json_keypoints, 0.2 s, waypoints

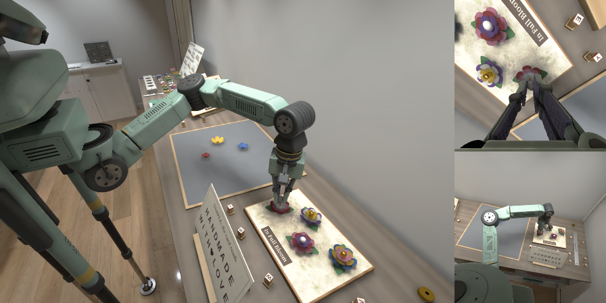R 688 -230 941, 0 0 -100, -74 67 0, 11. Base. Camera 397 -567 1406, 29 76 -58, 92 -38 -4
{"arm": {"points": [687.8, -230.7, 1060.9, 699.1, -241.0, 940.8, 676.1, -220.0, 940.9]}, "base": [0.0, 0.0, 0.000]}

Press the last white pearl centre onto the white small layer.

{"arm": {"points": [688.1, -232.4, 1058.0, 695.5, -239.3, 938.0, 680.7, -225.8, 938.0]}, "base": [-0.1, 0.1, 0.000]}
